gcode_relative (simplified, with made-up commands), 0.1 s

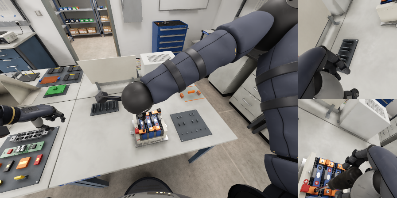R 398 13 303, 0 -1 -100, 99 -14 0, 44, tips 15 17 124, 24 76 125, 6 76 125, -10 40 63, -21 39 58. L 389 401 242, 0 0 -100, -82 57 0, 19, tips 15 -23 125, 16 -70 125, 6 -43 74, -10 -40 66, -21 -39 59. Base. Camera 128 -3 675, 67 -4 -74, -5 -100 0

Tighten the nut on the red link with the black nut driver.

T1 G91 G1 X-0.7 Y0.6 Z-0.2 A-0.1 B0.0 C11.9 S44.1
T1 M100 (ring) 0.1 -0.1 1.7
T1 M100 (little) -0.4 0.0 1.9
T2 G91 G1 X0.0 Y0.0 Z0.0 A0.0 B0.0 C0.0 S18.6
